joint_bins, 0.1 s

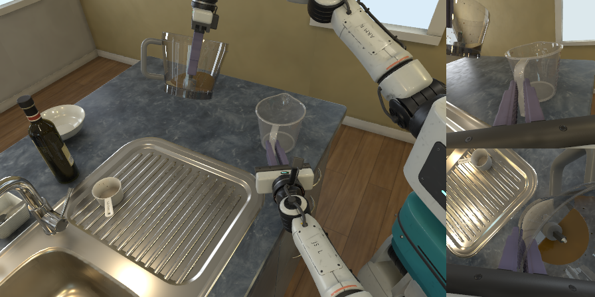R joints -27 123 6 42 -32 87 -26, 461 -641 226, 33 18 -93, -13 -96 -24, 9. L joints 75 -16 -102 73 -1 9 -103, 299 -406 88, -18 -97 -17, -98 18 -1, 11. Torso joints 383. Camera 547 196 689, -13 -72 -68, -97 24 -6

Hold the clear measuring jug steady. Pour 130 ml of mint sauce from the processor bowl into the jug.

137 129 125 138 129 121 147 0 128 128 128 128 128 128 128 0 128
